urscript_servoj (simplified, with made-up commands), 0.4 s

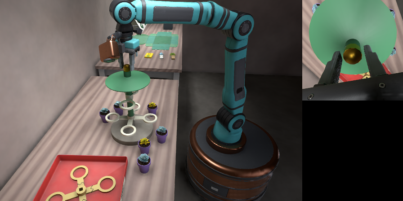R joints -7 6 78 -1 96 -44, 701 81 367, 0 -1 -100, -78 63 -1, 41. Base. Camera 779 913 747, -18 -81 -56, -97 22 -1
servoj([-0.1284, 0.0970, 1.3675, -0.0095, 1.6750, -0.7624])
rq_move(160)
set_base([0.000, 0.000, 0.0000])

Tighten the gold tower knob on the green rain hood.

servoj([-0.1253, 0.0944, 1.3700, -0.0023, 1.6682, -1.7313])
